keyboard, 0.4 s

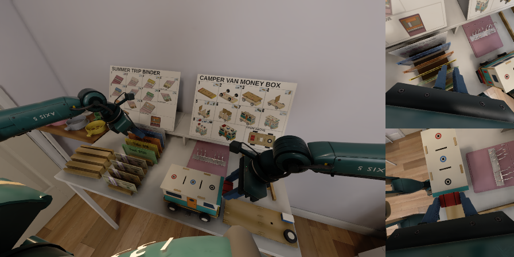R 111 407 221, -44 89 13, 30 1 96, 47. L -216 374 434, 39 87 28, 61 -2 -79, 16. Base. Head 16 39. Camera 565, 0 62 78, 100 0 0

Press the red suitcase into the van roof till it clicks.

R> a84 r34 w25 x10
